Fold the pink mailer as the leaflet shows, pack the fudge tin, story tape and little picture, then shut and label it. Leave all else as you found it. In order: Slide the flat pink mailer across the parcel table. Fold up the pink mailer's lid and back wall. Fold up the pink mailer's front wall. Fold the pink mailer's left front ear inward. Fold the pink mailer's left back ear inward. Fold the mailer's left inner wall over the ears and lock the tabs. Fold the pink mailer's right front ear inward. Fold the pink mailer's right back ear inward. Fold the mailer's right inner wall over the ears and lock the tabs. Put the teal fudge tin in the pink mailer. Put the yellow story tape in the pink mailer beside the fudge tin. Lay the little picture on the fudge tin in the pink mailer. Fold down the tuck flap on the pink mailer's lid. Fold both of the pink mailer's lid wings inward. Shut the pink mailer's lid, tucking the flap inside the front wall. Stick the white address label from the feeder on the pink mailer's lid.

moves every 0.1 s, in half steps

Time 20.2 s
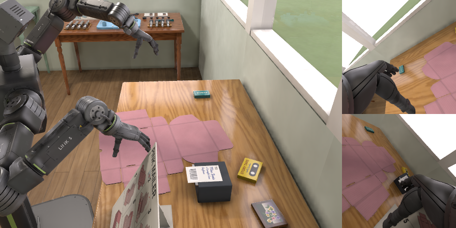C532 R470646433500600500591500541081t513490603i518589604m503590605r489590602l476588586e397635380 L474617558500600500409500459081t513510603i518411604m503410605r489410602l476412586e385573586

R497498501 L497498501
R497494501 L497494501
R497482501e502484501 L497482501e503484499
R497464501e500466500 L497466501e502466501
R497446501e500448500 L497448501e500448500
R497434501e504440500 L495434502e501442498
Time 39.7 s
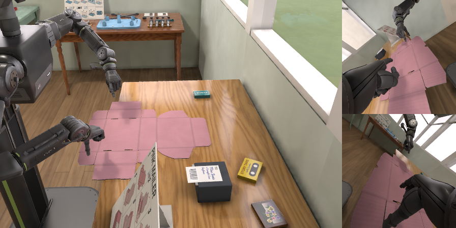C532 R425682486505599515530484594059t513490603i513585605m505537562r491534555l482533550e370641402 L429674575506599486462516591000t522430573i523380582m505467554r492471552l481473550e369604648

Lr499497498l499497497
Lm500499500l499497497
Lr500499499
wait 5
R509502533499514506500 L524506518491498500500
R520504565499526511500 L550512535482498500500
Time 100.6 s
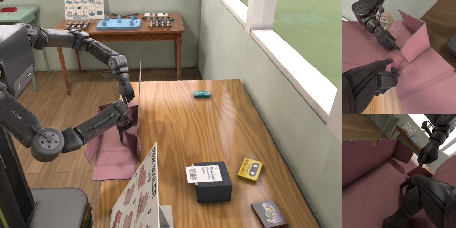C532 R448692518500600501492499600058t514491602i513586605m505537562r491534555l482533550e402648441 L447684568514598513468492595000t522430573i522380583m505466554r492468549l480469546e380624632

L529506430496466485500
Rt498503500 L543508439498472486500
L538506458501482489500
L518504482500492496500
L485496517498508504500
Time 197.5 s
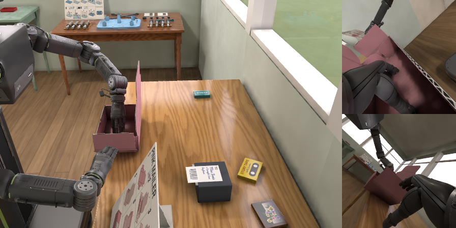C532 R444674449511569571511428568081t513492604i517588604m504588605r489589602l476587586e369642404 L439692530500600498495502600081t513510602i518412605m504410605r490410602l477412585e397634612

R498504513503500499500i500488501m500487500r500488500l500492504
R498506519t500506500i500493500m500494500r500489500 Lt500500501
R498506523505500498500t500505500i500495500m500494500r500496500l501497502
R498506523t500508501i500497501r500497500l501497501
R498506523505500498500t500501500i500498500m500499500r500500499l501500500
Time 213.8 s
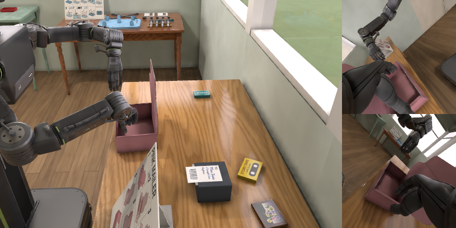C532 R459656479506598517505483598026t512520605i518558606m503559605r490559602l477561592e397623412 L435645549500600501490499600081t513520598i517406601m503404602r490404599l476411585e391612628

R498468403540526486500 L431442587498468499500t500495502i500511505m500511504r500511505
R499470404539526488500 L436452600498464499500t500495503i500504502m500505502r500504502
R499470404539526488500 L438460606499462502500t500493504i500501501m500503501r500504501
R498470403539526488500 L449468588499468502500t500493504i500501501m500502501
R498470403539526488500e428488461 L467480555m500502500r500503500
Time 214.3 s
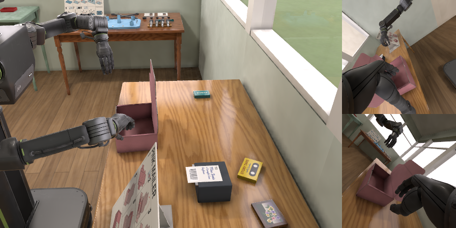C532 R459650460521589541520455587026t512520605i518558606m503559605r490559602l477561592e380623399 L423636568501600500466500594081t513511603i517413605m503413606r490413602l476415587e367605642

R496472403539528488500 Lt500495502
R496472403538530490500 Lt500491503i500506502m500503500
R493472403537532489500e433498477 Lt500498501i500501500m501500500
R490472406536534491500e434504481
R484472408532536493500e432508485 L496498500500498500500m500499500
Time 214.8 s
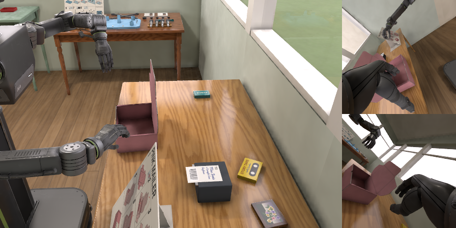C532 R459643440539573557532432566026t512520605i518558606m503559605r490559602l477561592e365621393 L422635570500600500465500594079t513506605i517416606m504415605r490414602l476415587e364604643

R479472410530538497500e431506487
R475472414527540500500e425508490 L497498501
R468474418522542504500e418518496
R463476425520544510500e416530504
R460476425517544510500e412538511
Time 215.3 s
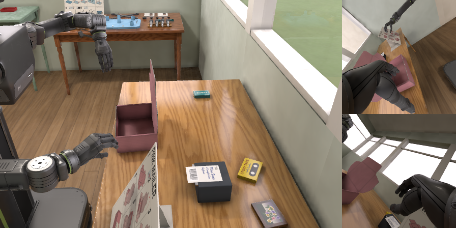C532 R455638425553564556548423543026t512520605i518558606m503559605r490559602l477561592e349623391 L422635570500600500464500593080t513507604i517415605m503414605r490414602l476415587e364604643

R466480437514538509500e430534513
R477486460508524506500e457522510
R489494481
hold
hold
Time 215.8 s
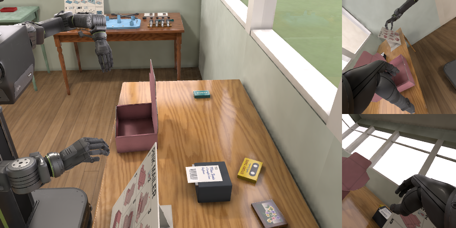C532 R451635416559563550557424530026t512520605i518558606m503559605r490559602l477561592e340628393 L422635570500600500464500593080t513507604i517415605m503414605r490414602l476415587e364603643

hold
R496496503
R496488503e500490500 L497488501e500490500
R497472501e500472500 L497472501e500474500
R497456501e500456500 L497456501e500456500
R497446501e500448500 L497448501e500446500
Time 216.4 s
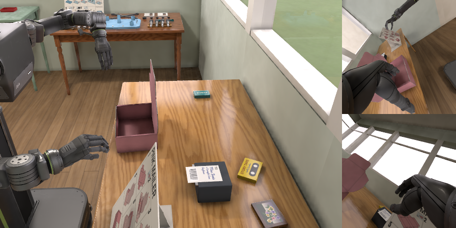C532 R451632416559563550557424530026t512520605i518558606m503559605r490559602l477561592e340624393 L422631570500600500464500593080t513507604i517415605m503414605r490414602l476415587e364600643

R497452501e500452500 L497452501e500452500
R497466501e500466500 L497468501e503468499
hold
hold
hold
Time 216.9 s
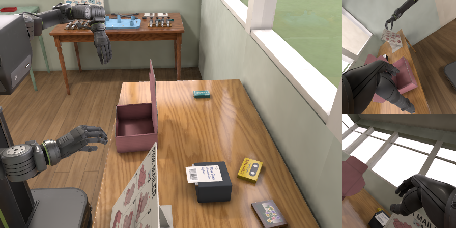C532 R451626416559564550557424530026t512520605i518558606m503559605r490559602l477561592e340618393 L422625570500600500464500593080t513507604i517415605m503414605r490414602l476415587e364594643

hold
B503502498
B509508495
B517516490
B525523486
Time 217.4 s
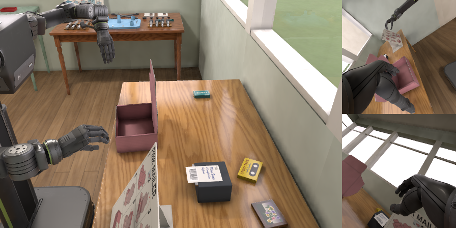C532 R453625418560563549558423528026t512520605i518558606m503559605r490559602l477561592e342618396 L427625572500600500466500594080t513507604i517415605m503414605r490414602l476415587e369594646

B533529481
B539535478
B544539474
B548542472
B551544471
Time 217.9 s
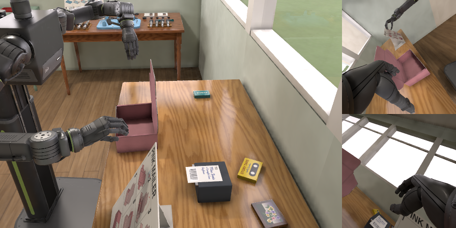C532 R466625428564563543560424523026t512520605i518558606m503559605r490559602l477561592e352618414 L454625583500600500474500597080t513507604i517415605m503414605r490414602l476415587e400594661

B552545471
B552545470
B550544471
B547542473
B543537476
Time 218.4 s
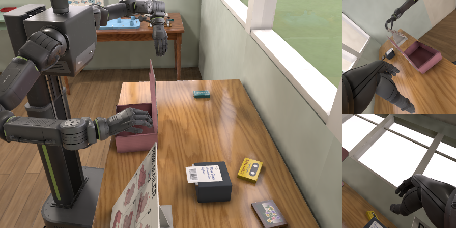C532 R482625437568564536562424517026t512520605i518558606m503559605r490559602l477561592e367618436 L487625593500600500485500599080t513507604i517415605m503414605r490414602l476415587e441594676

B537532478
B530527482
B522521487
B515513492
B507506496
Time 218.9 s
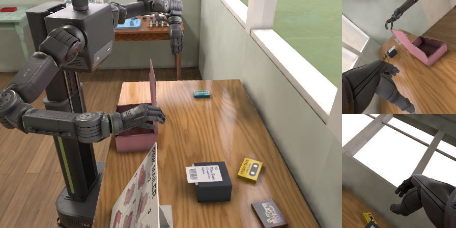C532 R490625441570564533563424514026t512520605i518558606m503559605r490559602l477561592e376618447 L503625597500600500490500599080t513507604i517415605m503414605r490414602l476415587e465593683

hold
hold
hold
hold
hold
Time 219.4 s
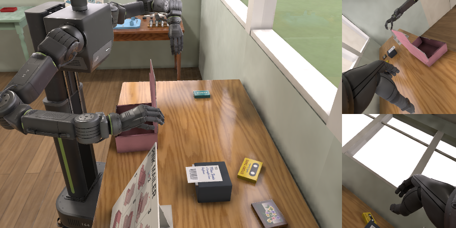C532 R490625441570563533563424514026t512520605i518558606m503559605r490559602l477561592e377618447 L503625596500600500490500599080t513507604i517415605m503414605r490414602l476415587e466594683

L501500503
hold
hold
L529526509
L562554519
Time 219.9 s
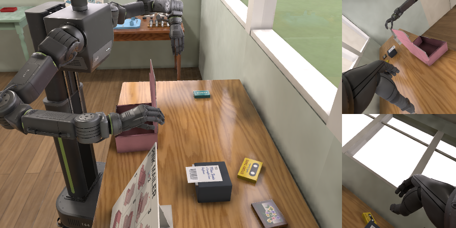C532 R490625441570563533563424514026t512520605i518558606m503559605r490559602l477561592e377618447 L504626596500600500490500599080t513507604i517415605m503414605r490414602l476415587e466594683

L589576527
L597582529
L597584529
L595584528
L593586527
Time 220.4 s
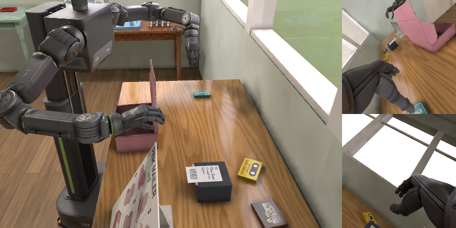C532 R490625441570564533563424514026t512520605i518558606m503559605r490559602l477561592e377618447 L525644602499600499490500599080t513507604i517415605m503414605r490414602l476415587e472600678

L591590528
L581600526
L567608521e531540459
L542618514e525540463
L521618508
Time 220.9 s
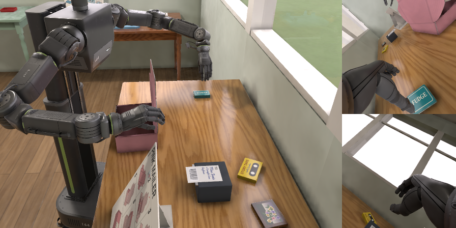C532 R490625441570564533563424514026t512520605i518558606m503559605r490559602l477561592e377618447 L540666606499600500490500599080t513507604i517415605m503414605r490414602l476415587e479609670

L506588505
L501548503
hold
hold
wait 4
L499498502
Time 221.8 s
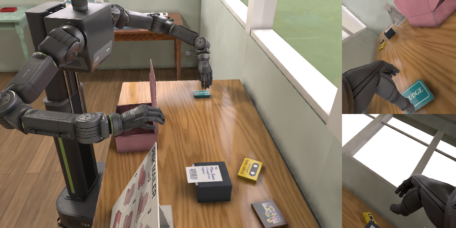C532 R490625441570564533563424514026t512520605i518558606m503559605r490559602l477561592e377618447 L541675606500600500490500599080t513507604i517415605m503414605r490414602l476415587e479613667

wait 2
L498530508500504500500
L498560513500506500500
L498576514500506500500
L497572510
L497560505500502500500
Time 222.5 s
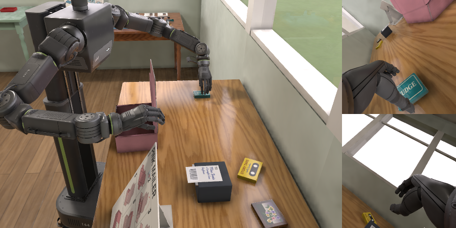C532 R490625441570564533563424514026t512520605i518558606m503559605r490559602l477561592e377618447 L541685608500600500493500600080t513507604i517415605m503414605r490414602l476415587e479618664

L497552501
L497534501
hold
L499506502
hold
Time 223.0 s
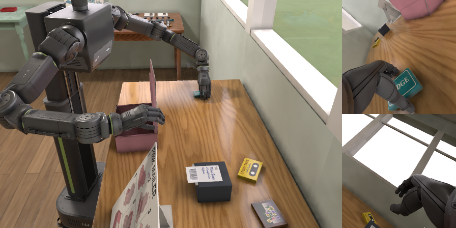C532 R490625441570564533563424514026t512520605i518558606m503559605r490559602l477561592e377618447 L540692608500600500493500600080t513507604i517415605m503414605r490414602l476415587e480621662

hold
hold
Lt500494500i500506500m500505500r500505500l500502501
hold
L497498501r500505500
Lt500496500i500505500m500505500r500505500l500499499
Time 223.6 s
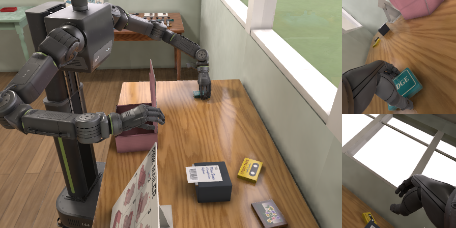C532 R490625441570564533563424514026t512520605i518558606m503559605r490559602l477561592e377618447 L540692608500600500493500600069t513501604i517421605m503419605r490419602l476416588e480621662

Lt500495500i500505500m500505500r500505500
Lt500494500i500505500m500505500r500505500l500497498
Lt500495500i500505500m500505500r500505500l500494497
Lt500495500i500505500m500505500r500505500
Lt500495500i500505500m500505500r500505500
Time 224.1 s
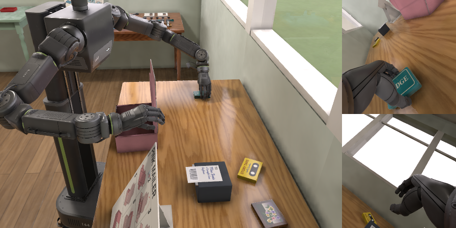C532 R490625441570564533563424514026t512520605i518558606m503559605r490559602l477561592e377618447 L540692608500600500493500600056t513495604i517428605m503426605r490426602l476411585e480621662

Lt499500500i500501500m500505500r500505500
Lt500501500m500505500r500505500
Lt500496500i500502500m500501500r499500500l500502501
Lt501487500i500505500r500501500
Lt501479498i500509499m500502499r500501500
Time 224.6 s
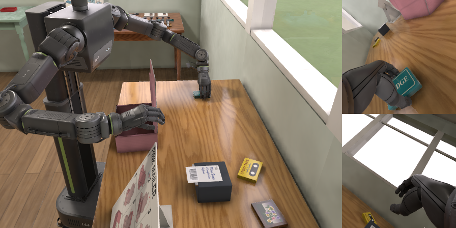C532 R490625441570564533563424514026t512520605i518558606m503559605r490559602l477561592e377618447 L540692608500600500493500600053t513495604i517429605m503429606r489429602l476412585e480621662

Lt501479498i500509499m500504499l500499499
Li500511499m500506499
Lt500481498l500498499
hold
hold
L499480502
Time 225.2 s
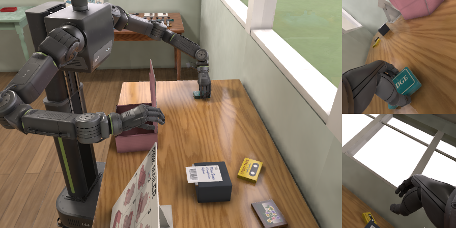C532 R490625441570564533563424514026t512520605i518558606m503559605r490559602l477561592e377618447 L540692608500600500493500600051t513493605i517429605m503429605r489429602l476410584e480621662

L499460502t499481498l500502501
L499438502
L498424499
L498410499l500499499e499456524
L497398501
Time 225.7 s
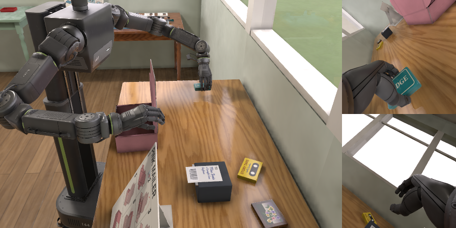C532 R490625441570563533563424514026t512520605i518558606m503559605r490559602l477561592e377618447 L541678608500600500493500600051t513493605i517429605m503429605r489429602l476411585e479616666

L499390502
L497394501
L497424501
hold
hold
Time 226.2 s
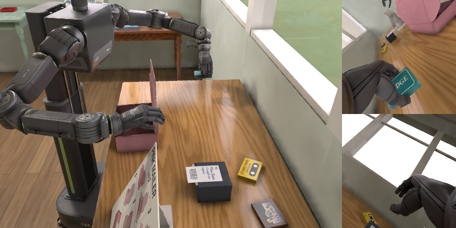C532 R490625441570563533563424514026t512520605i518558606m503559605r490559602l477561592e377618447 L540662608500600500493500600051t513493605i517429605m503429605r489429602l476410584e479609670

hold
hold
hold
B497497503
B490489513
B479478528
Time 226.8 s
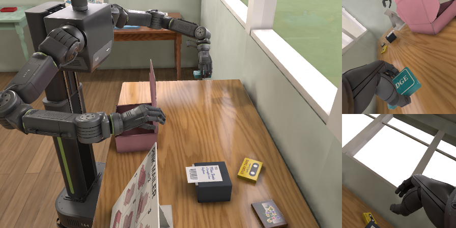C532 R491625441569564534563424515026t512520605i518558606m503559605r490559602l477561592e376618446 L539663609499600500492500600051t512493605i517429605m503429605r489429602l476410584e475608670

B470468541
L489490495 B463460549
B461456553
B461457552
B466462547
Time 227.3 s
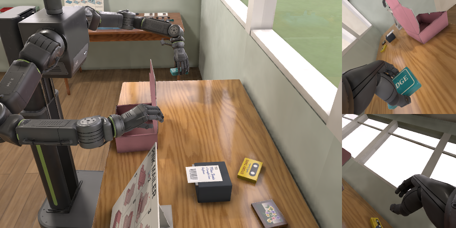C532 R488625442563563546559423525026t512520605i518558606m503559605r490559602l477561592e376618428 L506662616500600500475500597051t512493605i517429605m503429605r489429602l476410584e435608665

B473471537
B483481524
B493493510
hold
hold
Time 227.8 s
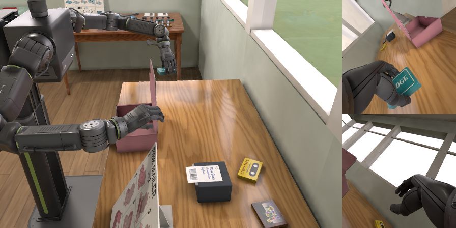C532 R489625443559563550557424530026t512520605i518558606m503559605r490559602l477561592e378618420 L493662618500600500467500594051t512493605i517429605m503429605r489429602l476410584e418609661

hold
hold
hold
hold
hold
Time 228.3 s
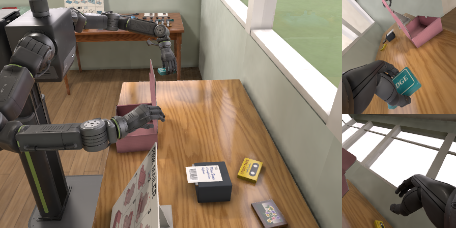C532 R489625443559563550557424530026t512520605i518558606m503559605r490559602l477561592e378618420 L494662618500600500467500594051t512493605i517429605m503429605r489429602l476410584e418608661

L493498497
L460492476500502500500
L422484449500504500500
L393480431500508500500
L382478423500508500500
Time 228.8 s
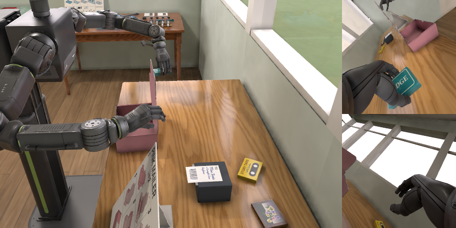C532 R489625443559564550557424530026t512520605i518558606m503559605r490559602l477561592e378618420 L487661613500600500468500595051t512493605i517429605m503429605r489429602l476410584e412607665

L379478419500508500500
L380478418497508501500
L386480410497508501500
L397484401499508502500
L420492386499510502500e530512488
